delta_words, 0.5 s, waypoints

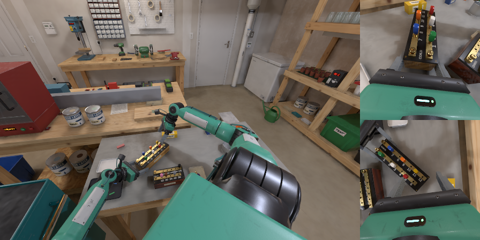R -118 605 636, -49 87 -11, -23 -1 97, 86. L -220 698 482, 52 50 69, 80 1 -61, 75. Camera 726, 0 61 80, 100 0 0

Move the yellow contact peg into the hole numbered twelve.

R left 15 up 11 near 11 cw 22 close 37 L right 0 tipaway 0 close 20
